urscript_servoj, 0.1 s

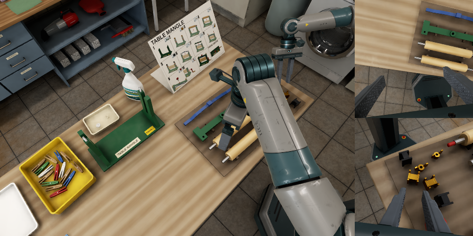R joints 101 61 -112 89 -51 85 -104, 533 -363 67, -33 45 -83, 81 59 0, 36. L joints 128 25 -108 76 123 -98 48, 640 166 361, 0 0 -100, 0 -100 0, 128. Torso joints 664. Base. Camera 610 511 994, 27 -41 -87, -87 -49 -4
servoj([1.7670, 1.0612, -1.9562, 1.5585, -0.8874, 1.4787, -1.8208]) # right
rq_move(183) # right
servoj([2.2378, 0.4408, -1.8898, 1.3308, 2.1484, -1.7067, 0.8340]) # left
rq_move(0) # left
set_torso([0.664])
set_base([0.000, 0.000, 0.0000])

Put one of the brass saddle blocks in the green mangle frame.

servoj([1.7554, 0.9776, -1.9396, 1.4999, -0.8859, 1.5489, -1.9171]) # right
servoj([2.2369, 0.4412, -1.8900, 1.3295, 2.1480, -1.7067, 0.8325]) # left
